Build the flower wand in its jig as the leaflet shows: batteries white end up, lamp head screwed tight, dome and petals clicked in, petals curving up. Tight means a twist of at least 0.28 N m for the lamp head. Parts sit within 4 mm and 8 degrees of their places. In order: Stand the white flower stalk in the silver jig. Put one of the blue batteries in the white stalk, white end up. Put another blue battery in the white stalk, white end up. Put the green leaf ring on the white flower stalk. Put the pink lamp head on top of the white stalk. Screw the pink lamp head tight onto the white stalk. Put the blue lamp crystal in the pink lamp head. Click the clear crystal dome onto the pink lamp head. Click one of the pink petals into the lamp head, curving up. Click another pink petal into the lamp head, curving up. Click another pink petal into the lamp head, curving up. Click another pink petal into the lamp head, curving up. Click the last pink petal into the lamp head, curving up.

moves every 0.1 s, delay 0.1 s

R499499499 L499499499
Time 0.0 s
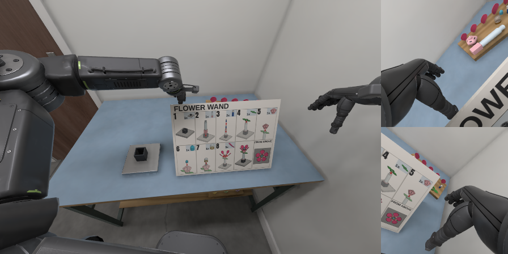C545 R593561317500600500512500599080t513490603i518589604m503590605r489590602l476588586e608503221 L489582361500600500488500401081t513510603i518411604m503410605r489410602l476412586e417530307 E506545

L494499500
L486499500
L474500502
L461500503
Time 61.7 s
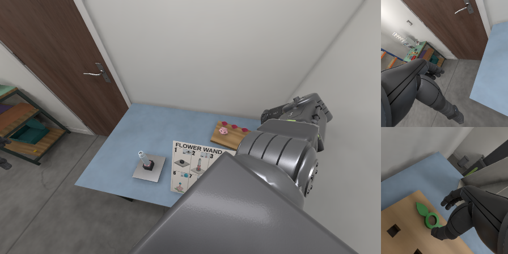C551 R604669340500600499478499402047t512510604i520569605m506569605r492534555l482533550e588571318 L371580290500600500569500428081t513510603i518411604m503410605r489410602l476412586e382532197 E456551

hold
hold
hold
R499499498
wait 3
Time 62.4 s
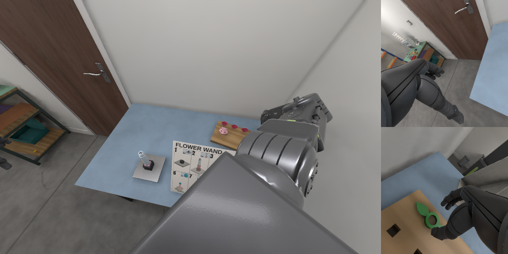C551 R604669340500600500478500402047t512510604i520569605m506569605r492534555l482533550e588571318 L371580290500600500569500428081t513510603i518411604m503410605r489410602l476412586e382532197 E456551

R500507498
R501514498
R501519498
R500518498t500503500i500497500m500497500
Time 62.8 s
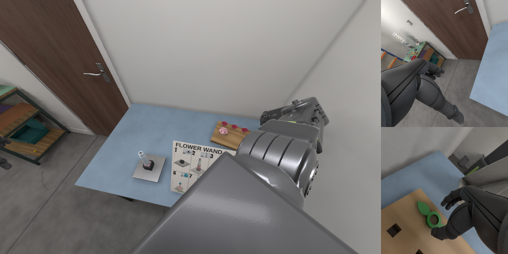C551 R604673340500600500478500403047t512510604i520569605m506569605r492534555l482533550e587577317 L371580290500600500569500428081t513510603i518411604m503410605r489410602l476412586e382532197 E456551

R499514499t500505500i500495500m500495500
R499510499t500505500i500495500m500495500
R499507499t500504500i500495500m500495500
R500504499t500504500i500495500m500495500e496504503
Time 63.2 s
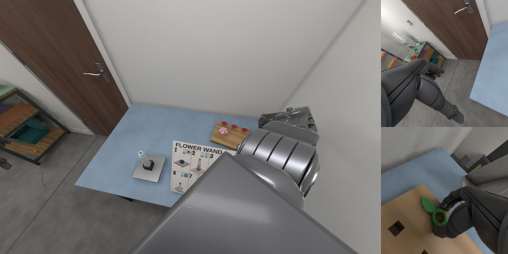C551 R604677340500600500478499402036t512514604i520563605m505564605r492534555l482533550e585582316 L371580290500600500569500428081t513510603i518411604m503410605r489410602l476412586e382532197 E456551

Rt500504500i500495500m500495500
Rt500504500i500495500m500495500
Rt500504500i500495500m500495500
Rt501501500i500499500m500499500
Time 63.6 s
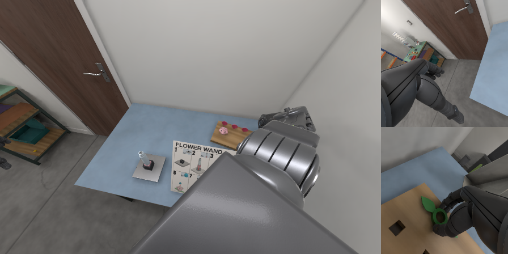C551 R604677340500600500478500402030t512516605i520559606m505559606r492534555l482533550e585582317 L371580290500600500569500428081t513510603i518411604m503410605r489410602l476412586e382531197 E456551

Rt501507499i500497499m500498499
Rt501513497i499495498m500495498r500500498l501500498
Rt502517496i499493498m500493497
R500499498r500500497
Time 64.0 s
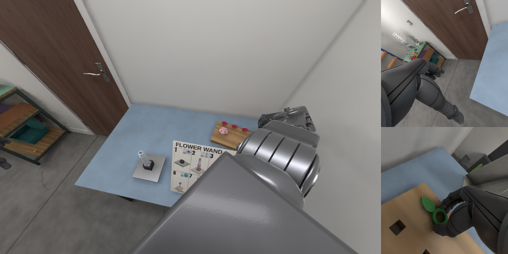C551 R604677340500600500478500402028t512517604i520558605m506558605r492534554l482533549e585582317 L371580290500600500569500428081t513510603i518411604m503410605r489410602l476412586e382531197 E456551

R499496498i499492499m499493498l501500498
R499492498i499492498r500500498
R500486499t501514497i499492498r500500498l500500498
R499480499t501510498i499494498m500496499r500500498l500500498
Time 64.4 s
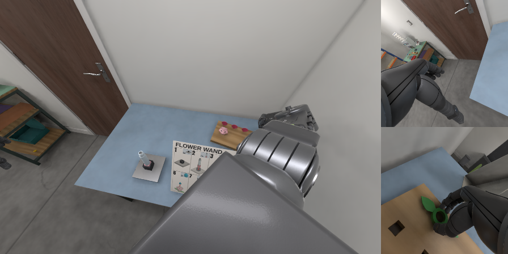C551 R604676340500600500478500402027t512518604i520558605m505558605r492534551l483533546e586579317 L371580290500600500569500428081t513510603i518411604m503410605r489410602l476412586e382531197 E456551

R497471499501500499500i499494499r500500498l500500498
R487465500502501500500t501511498r499500498l500500498
R468466501505503502500t501513498i499493499m500495499r499501498
R448471502507506505500t501514497i499492498m500494498l500501499
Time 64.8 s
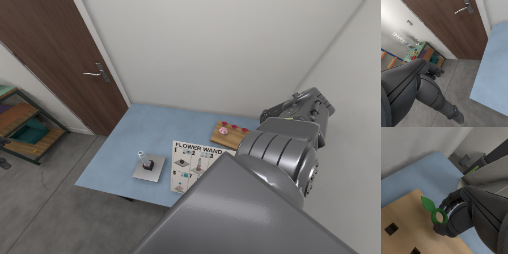C551 R600666341500600503477503403028t512518604i520558606m505558605r492534549l482533544e587562322 L371579290500600500569500428081t513510603i518411604m503410605r489410602l476412586e382531197 E456551

R435479502510510508500t501515497i499491498m500493498r500501499
R429485503512513511500r500501499l500501499
R427489505514516514500
R427492507514518516500r500501499l500501499
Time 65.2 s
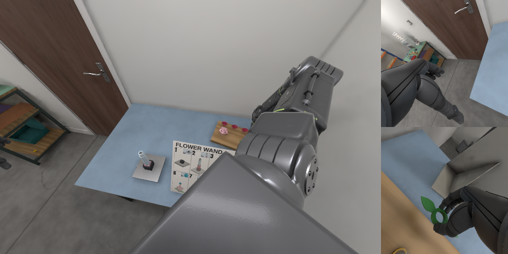C551 R580661343493599514466511406027t512518604i520558606m505558605r492535548l482534543e582549328 L371580290500600500569500428081t513510603i518411604m503410605r489410602l476412586e382531197 E456551

R427495508514519517500
R426497509513519518500
R424498510511519518500
R423497510509519518500
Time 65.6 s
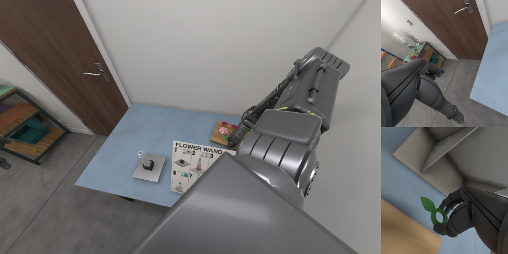C551 R551659347479592535442517420027t512518604i520558606m505558605r492535547l482535543e581545328 L371580290500600500569500428081t513510603i518411604m503410605r489410602l476412586e382531197 E456551

R423497510507519518500
R422496510506518518500
R422495509503517518500
R422493508501515519500
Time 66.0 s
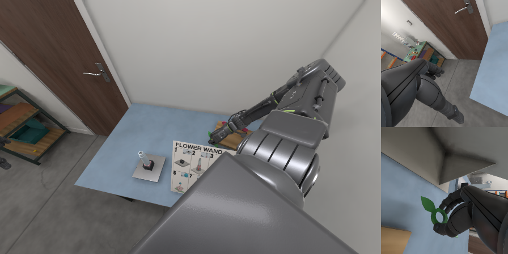C551 R529658351472585545426511434027t512518604i520558606m505558605r492535547l482535543e584551326 L371580290500600500569500428081t513510603i518411604m503410605r489410602l476412586e382531197 E456551

R422490508499514520500
R422486506497512520500
R423483504495509520500
R424480502493504520500
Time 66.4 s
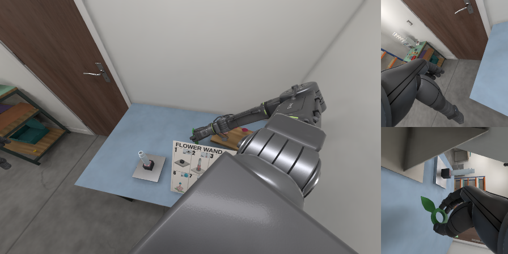C551 R503655354462579548416492447027t512518604i520558606m505558605r492535547l482535543e584565324 L371580290500600500569500428081t513510603i518411604m503410605r489410602l476412586e382531197 E456551

R426478498491498519500
R428475493490493517500
R431473487489486514500
R435472481489480511500
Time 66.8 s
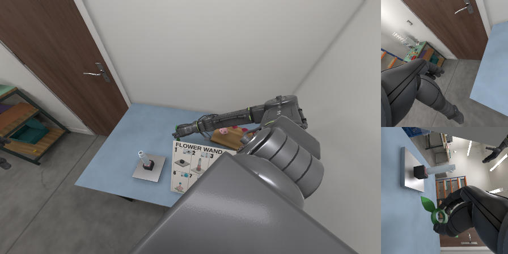C551 R475647352443573537423467446027t512518604i520558606m505558605r492535547l482535543e574579328 L371580290500600500569500428081t513510603i518411604m503410605r489410602l476412586e382531197 E456551

R441471474489474506500
R447472468489470501500
R453473463491466495500
R459474461493464490500
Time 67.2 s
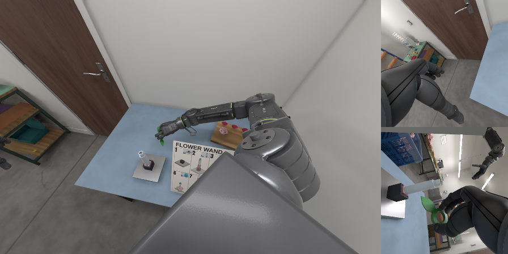C551 R456638342433574507445456429027t512518604i520558606m505558605r492535547l482535543e559581335 L371580290500600500569500428081t513510603i518411604m503410605r489410602l476412586e382531197 E456551

R464476460496463484500
R469479461500464480500
R474483465505467477500
R479486470509471477500
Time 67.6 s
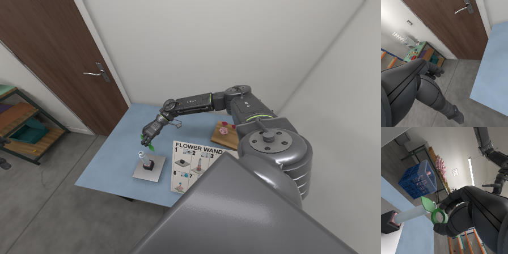C551 R446632329448584482467461414027t512518604i520558606m505558605r492535547l482535543e543578341 L371580290500600500569500428081t513510603i518411604m503410605r489410602l476412586e382531196 E456551

R484489476511475478500
R487492480512479480500
R490495485513482481500
R492497488514485483500
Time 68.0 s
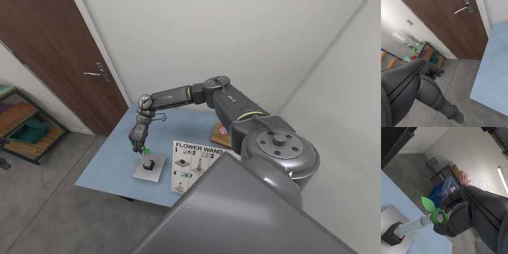C551 R441629321477595481486478403027t512518604i520558606m505558605r492535547l482535543e524571343 L372580290500600500569500428081t513510603i518411604m503410605r489410602l476412586e383531196 E456551

R494498491514488485500e460480494
R496499493513490487500e464478493
R498504495511492489500e469483492
R499508497508494492500e476491492
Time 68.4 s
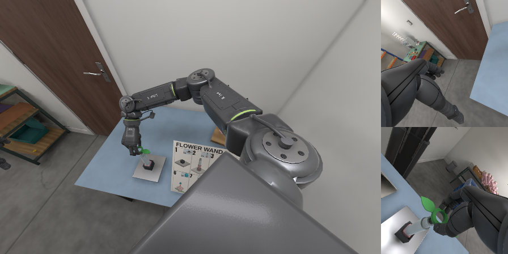C551 R439629319498600496499496400027t512518604i520558606m505558605r492535547l482535543e507562341 L372580290500600500569500428081t513510603i518411604m503410605r489410602l476412586e383531196 E456551

R500511498e485499494
R501511499
hold
hold
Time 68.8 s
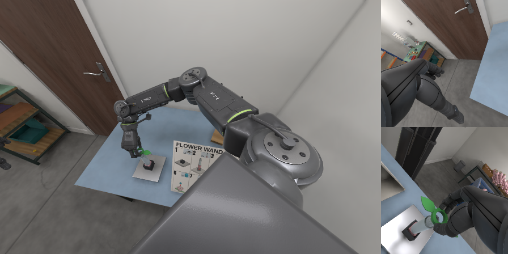C551 R439633319502600500502500400027t512518604i520558606m505558605r492535547l482535543e504562340 L372580290500600500569500428081t513510603i518411604m503410605r489410602l476412586e383531197 E456551

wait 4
R502500500
hold
hold
hold
R501502499500501500500
R501504499501502500500
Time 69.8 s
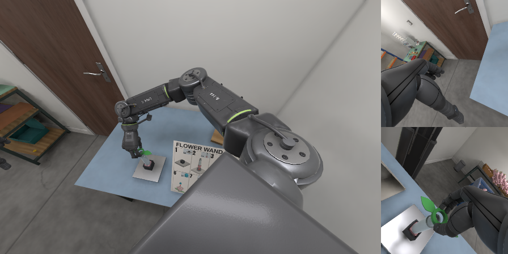C551 R440633319502600500502500400027t512518604i520558606m505558605r492535547l482535543e504562340 L372580290500600500569500428081t513510603i518411604m503410605r489410602l476412586e383531196 E456551

R501505500
R501504500
R501504500500501500500
R501504499
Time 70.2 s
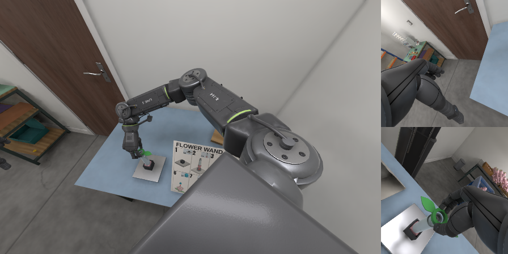C551 R440635319502600500500500400027t512518604i520558606m505558605r492535547l482535543e504563340 L372580290500600500569500428081t513510603i518411604m503410605r489410602l476412586e383531196 E456551

R501504499
R501503499
R501502500
hold
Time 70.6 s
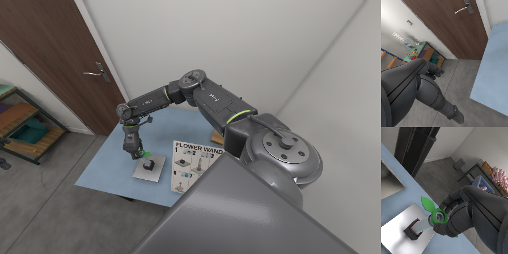C551 R439637319502600500499500400027t512518604i520558606m505558605r492535547l482535543e504564339 L372580290500600500569500428081t513510603i518411604m503410605r489410602l476412586e383531196 E456551

hold
hold
R502503499
R502506499499499501500
R501509499
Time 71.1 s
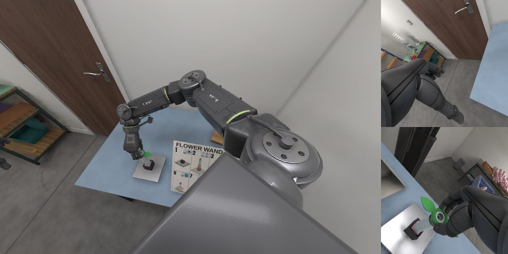C551 R440638319502600500500500400027t512518604i520558606m505558605r492535547l482535543e504565339 L372580290500600500569500428081t513510603i518411604m503410605r489410602l476412586e383531196 E456551

R501509499
R501507499500500500500
R501504500t501511498i499493498m501496499r500501500
Rt500504500i500498500m500498500r500501500
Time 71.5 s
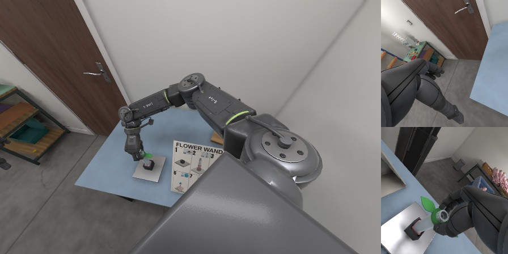C551 R439641319501600499500499400027t512518604i520558605m505558605r492536547l482535543e503567339 L372580290500600500569500428081t513510603i518411604m503410605r489410602l476412586e383531196 E456551

Rt500499500i500501500m500501500r500499500
R501498499t500499500i500502500r500499500
R501496499t500499500i500502500m500502500
R501487499t500498500i500502500m500502500
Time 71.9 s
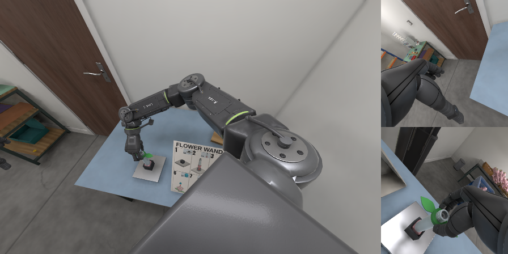C551 R439640319501600499500499400032t512516605i520560606m505560606r492535547l482535543e503566339 L372580290500600500569500428081t513510603i518411604m503410605r489410602l476412586e383531196 E456551

R502479500499501500500i500502500m500502500
R503476502493506502500t501493500i500508500m500508500r500500501l500499501
R507481506486512504500t501489500i500513500m500513500r500499505l500498504
R514492513478519507500t501485500i500517500m500517500r500499504l500499503
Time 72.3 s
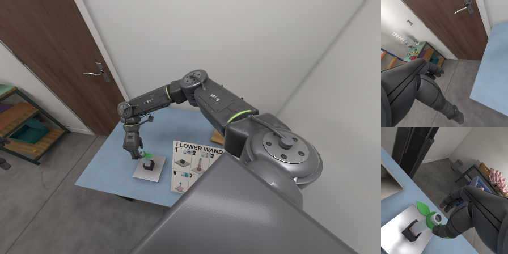C551 R440634319499600493495493400046t512509605i520568606m505568606r492535549l482534544e507564341 L372580290500600500569500428081t513510603i518411604m503410605r489410602l476412586e383531197 E456551

R522503521473525509500t500486500i500515500m500515500l501499503
R534512529471530509500r500500502l501500504
R544518535472532509500
R553522539475533507500r500500502l500500503
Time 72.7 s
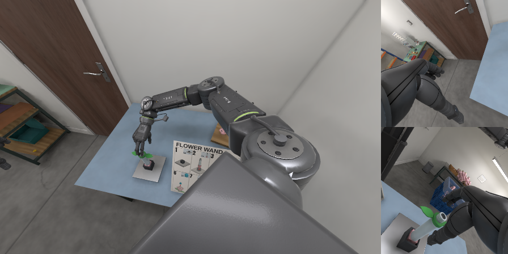C551 R449636326483592465467461414074t512496605i520583606m505582606r492534552l482533549e525574342 L372580290500600500569500428081t513510603i518411604m503410605r489410602l476412586e383531196 E456551

R559524541479533506500r500500502
R564523541484531504500t500501500
R567522541489530503500r500500502
R569520539493528501500
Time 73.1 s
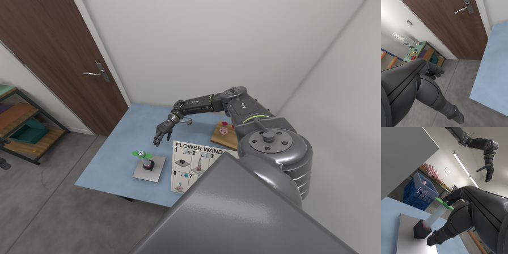C551 R465642338465583456446444438074t512496605i520583606m505582606r492534554l482533550e541579340 L372580290500600500569500428081t513510603i518411604m503410605r489410602l476412586e382531196 E456551

R570519537496526499500
R571516534498524496500
R572514533500523494500
R573512532502522492500
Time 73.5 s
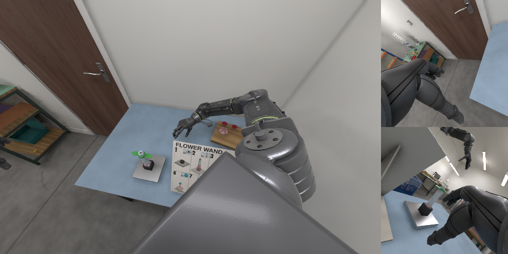C551 R492649353453582466427443463074t512496605i520583606m505582606r492534555l482533550e562578335 L371580290500600500569500428081t513510603i518411604m503410605r489410602l476412586e382531196 E456551

R573511530503521490500
R573509529504520487500
R572508528505519485500
R572507527506518482500
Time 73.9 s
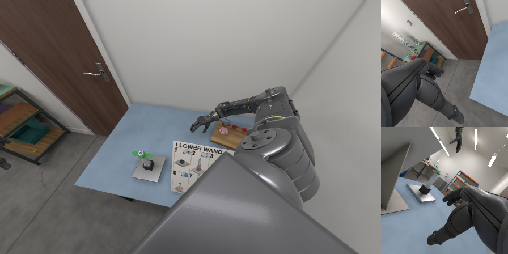C551 R516653364458589481413455480074t512496605i520583606m505582606r492534555l482533550e573573331 L371580290500600500569500428081t513510603i518411604m503410605r489410602l476412586e382531197 E456551

R572506527506518480500
R571507526506518478500
R568508524506517476500
R559511521506516476500
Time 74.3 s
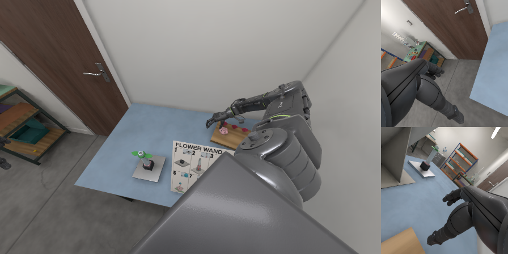C551 R541656373478597493402478498074t512496605i520583606m505582606r492534555l482533550e579566328 L371580290500600500569500428081t513510603i518411604m503410605r489410602l476412586e382531197 E456551

R548513517505515478500
R531517511504511484500
R517520505502506490500
R505516501
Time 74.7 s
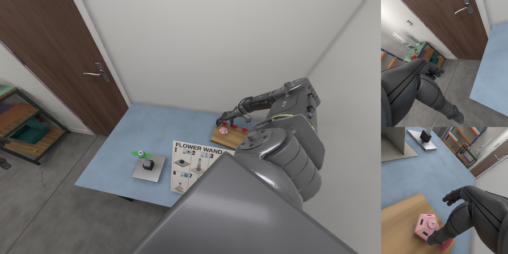C551 R555662378498600499401498511074t512496605i520583606m505582606r492534555l482533550e580565328 L371580290500600500569500428081t513510603i518411604m503410605r489410602l476412586e382531197 E456551

R501508499501501498500
hold
hold
hold
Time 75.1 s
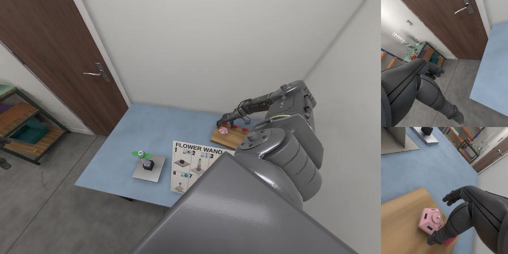C551 R555664378500600500401500512074t512496605i520583606m505582606r492534555l482533550e580566328 L371580290500600500569500428081t513510603i518411604m503410605r489410602l476412586e382531197 E456551

hold
hold
hold
R498499499
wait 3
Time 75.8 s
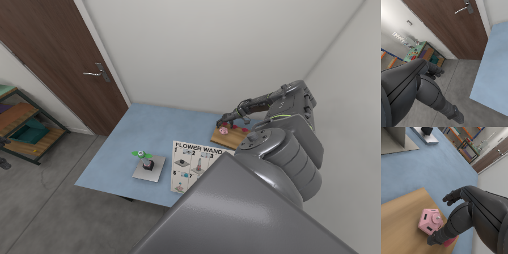C551 R555664378500600500401500512074t512496605i520583606m505582606r492534555l482533550e580566328 L371580290500600500569500428081t513510603i518411604m503410605r489410602l476412586e382531197 E456551

hold
R500507498
R500514497e491512504
R500519497e488516505
R500517498t500501500i500499500m500498500
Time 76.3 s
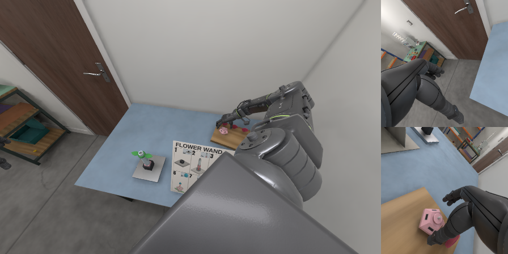C551 R555667378500600500401500512074t512496605i520583606m505582606r492534555l482533550e577570329 L371580290500600500569500428081t513510603i518411604m503410605r489410602l476412586e382531197 E456551

R500514499t500504500i500497500m500496500
R501510499
R500506499t500503500i500497500m500496500
R500503499t500503500i500497500m500496500
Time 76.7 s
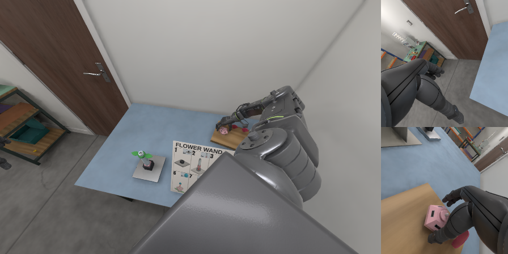C551 R555672378500600500401500512067t512500605i520580606m505579606r492534555l482533550e575574329 L371580290500600500569500428081t513510603i518411604m503410605r489410602l476412586e382531197 E456551

R500501499t500503500m500496500
Ri500497500m500495500
Rt500503500m500495500
Rt500503500i500497500m500495500
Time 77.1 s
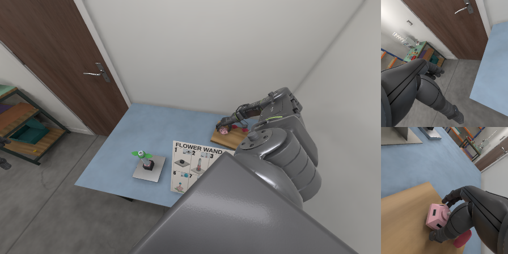C551 R555673378500600500401500512060t512503605i520577606m505574606r492534555l482533550e575574329 L371580290500600500569500428081t513510603i518411604m503410605r489410602l476412586e382531197 E456551

Rm500495500
Rt500503500i500498500m500495500
Ri500497500m500499500
Rt500498499
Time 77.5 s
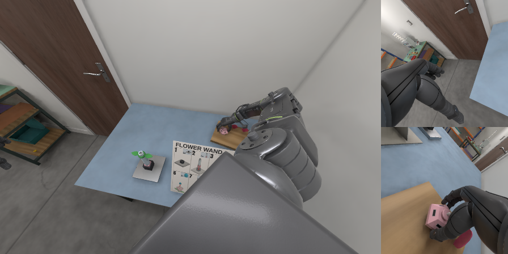C551 R555673378500600500401500512053t513505605i520573606m505569606r492534555l482533550e575574329 L371580290500600500569500428081t513510603i518411604m503410605r489410602l476412586e382531197 E456551

Ri500497499m500500499
Rt500498500i500497500
Ri500496500
Ri500495500
R500496498
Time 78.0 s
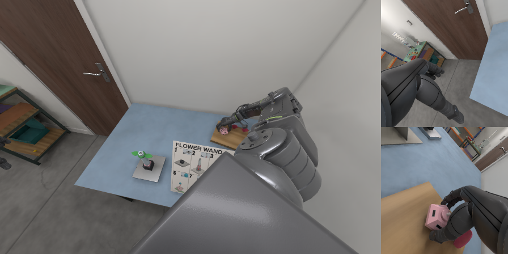C551 R555673378500600500401500512053t512503605i520569606m505569605r492534555l482533550e575574329 L371580290500600500569500428081t513510603i518411604m503410605r489410602l476412586e382531197 E456551

R500492498i499500500
R500483499t500508500i499498500m500497500r500500499l500500499
R499475499t501514500i499495499m500494499r500500497l500500498
R493468498504502502500t501518499i500491499m500491499
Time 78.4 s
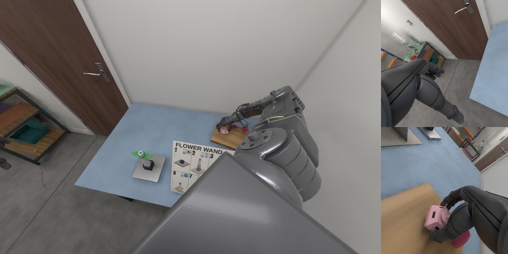C551 R555670378500600500401500512048t513506605i519566605m505568605r492534555l482533550e577570329 L371580290500600500569500428081t513510603i518411604m503410605r489410602l476412586e382531197 E456551

R484463496509505505500t501516498i500490499m500491499l501500498
R467462493513508508500t499500500i501498501m500499501r500500502l500500502
R451464491515510509500t499500501i500498501m500497501l500500502
R438468489513511509500t499501501i500497501m500497501
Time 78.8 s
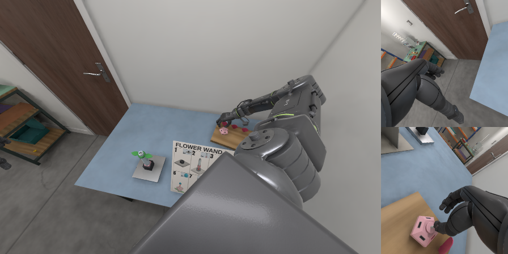C551 R550659378496600508402495516025t513521604i520557605m505559604r492534553l482533548e583560326 L371580290500600500569500428081t513510603i518411604m503410605r489410602l476412586e382531197 E456551

R431471487510510507500i500495500
R427474486505507506500t500506500i500494500m500495500
R428476486502505505500t500505500i500494500m500495500
R444482489t500505500i500494500m500495500
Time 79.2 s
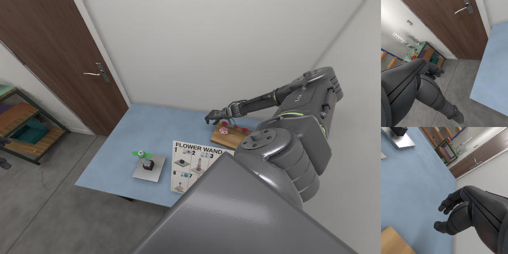C551 R524648375489597523405483527018t513523605i520553606m505555605r492534555l482533550e586555325 L371580290500600500569500428081t513510603i518411604m503410605r489410602l476412586e382531197 E456551

R463487492t500505500i500494500m500495500
R478492494500500502500t500505500i500493500m500495500
R484494495t500505500i500493500m500495500
R486495495500499501500t500505500m500495500
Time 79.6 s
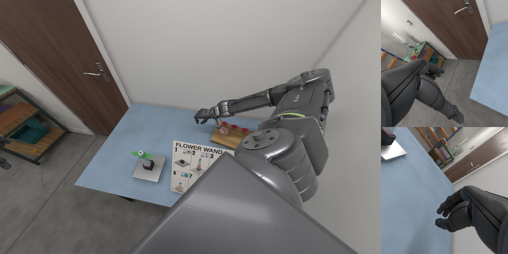C551 R512644373488597523406481529007t513528605i520547606m505550605r492534555l482533550e584556326 L371580290500600500569500428081t513510603i518411604m503410605r489410602l476412586e382531197 E456551

R487496495499499501500t500505500m500495500
R487495495t500506500m500495500
R487495495t500506498i500499499m500498499
R486495496499499500500t501511496i499496498m500496497r500500498l500500498
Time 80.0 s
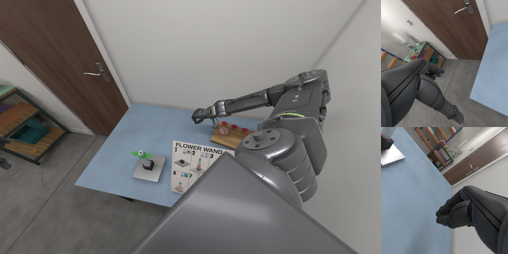C551 R506643371486596522406480528000t512534605i520541605m505543606r492534555l482533550e583557327 L371580290500600500569500428081t513510603i518411604m503410605r489410602l476412586e382531197 E456551

R474491492498497500500t501507497i499498499m500498498e491504508
R456484486496495500500t501505499m500498500r500500497e483505514
R440478478494492500500t501505499l501500498e474504520
R433474471493489500500e469502522
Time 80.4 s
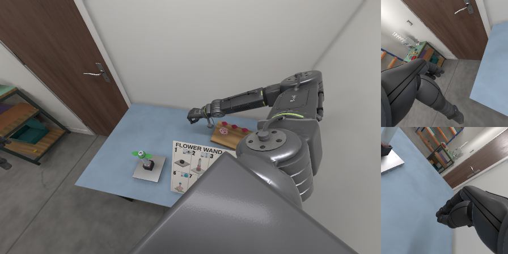C551 R496640369485597519405480526000t512534605i519539605m505542605r492534553l482533548e578559330 L371580290500600500569500428081t513510603i518411604m503410605r489410602l476412586e382532197 E456551

R434474465493485499500t501505498i500501500m500499499l500501499e465499523
R436474459493482498500t501504498i501501500
R439477454494479497500r500500501l500500501
R442479449495476497500t501505498
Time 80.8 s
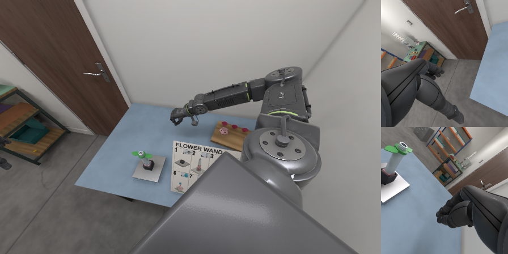C551 R474631357484598508402483511000t512534604i519539605m505542605r492534552l482534547e567559338 L371580290500600500569500428081t513510603i518411604m503410605r489410602l476412586e382531197 E456551

R445482445497473497500r499500500l501500500
R447484443498472497500l500500499
R450486442499471496500r500501499
R453488443500470495500r500501499l500500499e439501511
